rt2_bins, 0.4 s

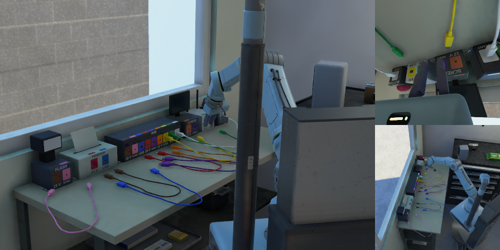R 749 101 68, 34 19 -92, -51 86 -1, 19. Base. Camera -1134 526 651, 94 -17 -29, -18 -98 1

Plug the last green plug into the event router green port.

0 153 74 122 135 119 111 186 128 128 128
